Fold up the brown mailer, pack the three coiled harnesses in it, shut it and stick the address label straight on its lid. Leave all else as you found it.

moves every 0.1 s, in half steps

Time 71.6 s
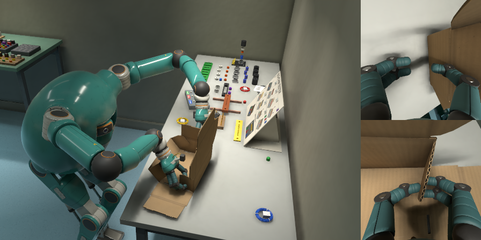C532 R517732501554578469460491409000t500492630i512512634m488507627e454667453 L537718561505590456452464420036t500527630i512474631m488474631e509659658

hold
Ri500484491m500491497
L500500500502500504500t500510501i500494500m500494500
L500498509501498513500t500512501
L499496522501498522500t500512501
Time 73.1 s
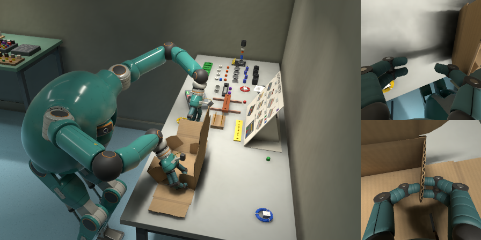C532 R517732502555578470461492408000t500492629i512508633m488507627e454668453 L524716594488594469463466413049t500534630i512468631m488468631e494655677

L406492492515484489500
Ri500491495m500490495 L406494463515480489500e509482485
L408496447516480493500e539488456
L415498438518480496500
L425502427522478499500
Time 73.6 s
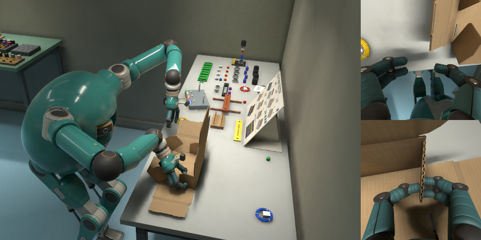C532 R517732502555578470461492408000t500492629i512508633m488507627e454668453 L499715586500599483477483404048t500534630i512468631m488468631e499652670

L435504415521478497500
L441508408517478488500e571490332
L446510406511478482500e549482326
L448508405506480480500
Rm500489494 L451508412505482482500
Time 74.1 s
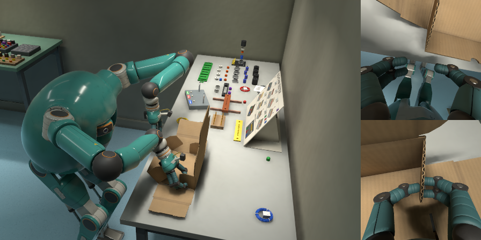C532 R517732502555578470461492408000t500492629i512508633m488507627e454668453 L484717562514599498495499400048t500534630i512468631m488468631e515649626

L458508427506484489500
L471506450504490494500
L487504477503496497500
hold
hold
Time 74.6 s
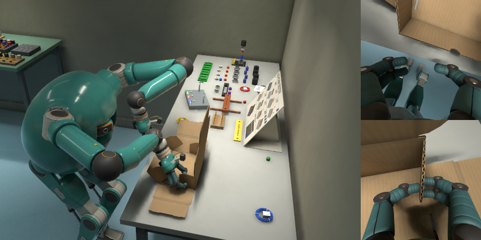C532 R517732502555578470461492408000t500492629i512508633m488507626e454668453 L478718551521598504503503400048t500534630i512468631m488468631e513648605

hold
Ri500492496
L500500500
L498498501
hold
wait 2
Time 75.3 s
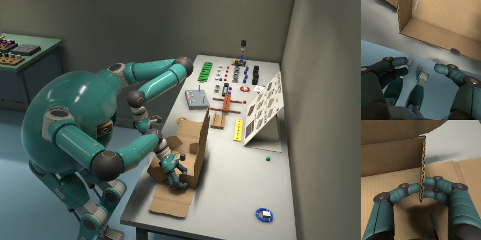C532 R517732502555578470461492408000t500491629i512508633m488507626e454668453 L477718551521598504503503400048t500534630i512468631m488468631e513648606

R499506498502500505500
R499506498505498511500m500488493
R499504498507498516500
R498504496509498520500
R500504496511494519500
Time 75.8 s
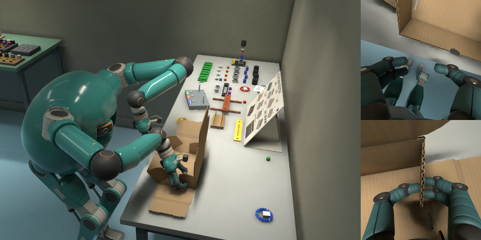C532 R516733502546585475463492407000t500492629i512508632m488507627e453666453 L477718551521598504503503400048t500534630i512468631m488468631e513648606

R498506496510490517500i500494497m500488492
R498508495510486513500
R498508495509484509500
R498508495508486507500t500512491i500495499m500487491
R496508495508488507500
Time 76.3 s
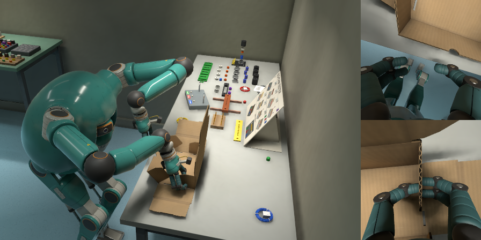C532 R516733501540591487475497403000t500492629i512507631m488507627e449665449 L477718551521598504503503400048t500534630i512468631m488468631e513648606

hold
R499506498
Ri500496500m500487490
hold
R499508498
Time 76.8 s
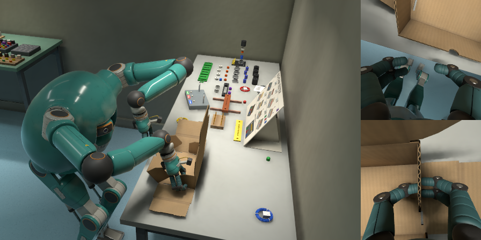C532 R516733501539592490478499403000t500492629i512507632m488507627e448665448 L477718551521598504503503400048t500534630i512468631m488468631e513648606

R499512498
R499518498
R499522498
R499522498
Ri500488492m500492499
R497522499
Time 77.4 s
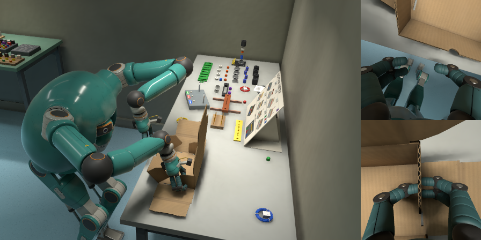C532 R516733501539591490478499403000t500492628i512507632m488507626e448666448 L477718552521598504503503400048t500534630i512468631m488468631e513648606

hold
hold
R499524498 L496512486498494501500
R499526498 L490522474498488501500
R498528496 L483532464498484501500
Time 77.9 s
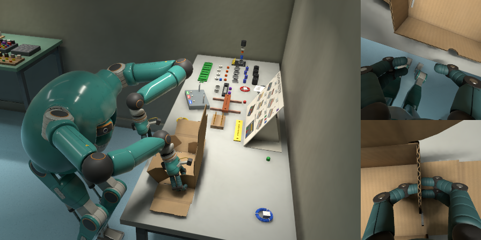C532 R516733501539592490478499403000t500492628i512507631m488507626e448666448 L476720549520598504507502400048t500534630i512468631m488468631e513650602

L480538456496482502500e489520448
R497528497 L486540456497482503500e489522452
L499536459496484502500
L516524473498490501500
L530510484
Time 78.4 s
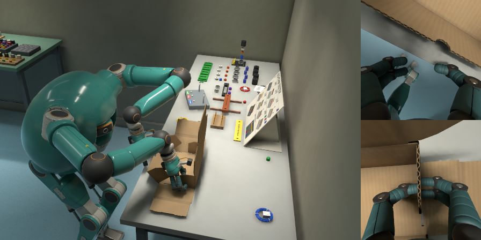C532 R516733501539592490478499403000t500492628i512507631m488507626e448666448 L474729539519598505522501402048t500534630i512468631m488468631e511656592

L537500490500498500500
L536494492
L532484494
L530478493
L532476492t500500501
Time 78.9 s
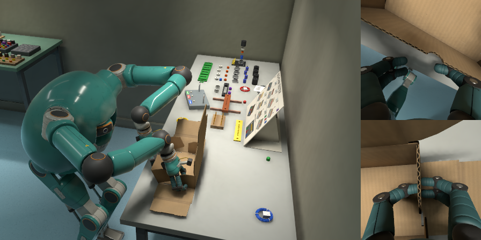C532 R516733501539592490478499403000t500492628i512507631m488507626e448666448 L482726537519598505522500403048t500533630i512468631m488468631e512655596

L532480492
L530486493
L524490494
L516494497
hold
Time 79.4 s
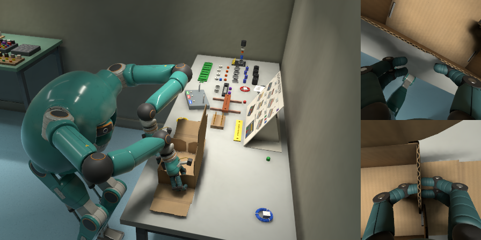C532 R516733501539592490478499403000t500491628i512507631m488507626e448666448 L488723536519598505522501402048t500533631i512468631m488468631e513653598

Lt500500499
hold
Lt500501499
L505502498
L507502497
L507502497
Lt500502500
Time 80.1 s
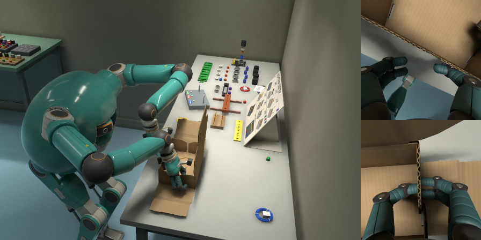C532 R516733501539592490477499403000t500491628i512507631m488507626e448666448 L489723535519598505522500402047t500532629i512468631m488468631e513653598

hold
hold
R497528497502498499500 Lt500503501
R497530497502498495500
R497530497501496488500 Lt500503502
R495532498501496482500
